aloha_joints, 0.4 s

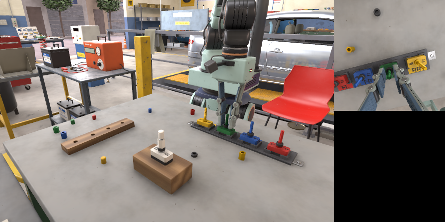R joints -42 25 -8 112 5 43 31, 392 263 934, 0 1 -100, 0 -100 -1, 21. Torso joints 359. Base. Camera 917 512 1201, -67 -63 -39, -68 73 -1
[-0.740, 0.437, -0.136, 1.953, 0.090, 0.754, 0.549, 0.16, 0.359, 0.000, 0.000, 0.000]

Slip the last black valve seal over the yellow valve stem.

[-0.739, 0.436, -0.136, 1.953, 0.090, 0.754, 0.549, 0.27, 0.359, 0.000, 0.000, 0.000]
